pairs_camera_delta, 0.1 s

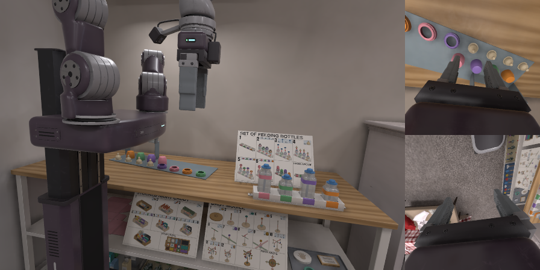R -17 -64 439, -5 98 17, 18 -16 97, 94. L -318 37 1352, -7 98 17, -97 -10 21, 56. Base. Camera 455, 5 -98 -17

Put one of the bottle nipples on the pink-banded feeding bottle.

R: position x=+0 y=+0 z=+0 rotation rx=-0.1 ry=+0.0 rz=+0.1 | L: position x=-46 y=+17 z=+30 rotation rx=+0.3 ry=+0.6 rz=-0.2 | base forward=+0 left=+0 turn_left=+0.0
